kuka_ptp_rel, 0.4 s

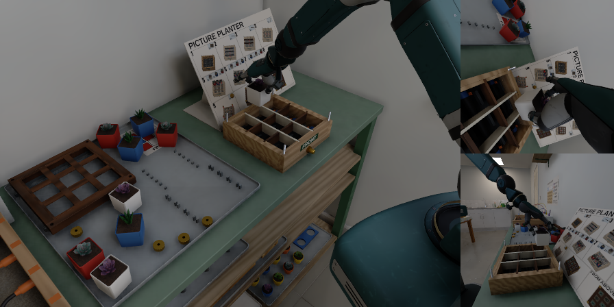R joints -3 47 88 4 -41, 735 30 163, 20 -38 -90, 82 57 -6, 70, tips 17 41 121, 27 143 97, 4 108 125. Torso joints 701. Base. Camera -133 456 730, 72 -26 -65, -34 -94 -1

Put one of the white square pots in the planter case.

PTP_REL {A1 4.83, A2 6.91, A3 -8.13, A4 1.22, A5 0.33}
GRIP(54.8)
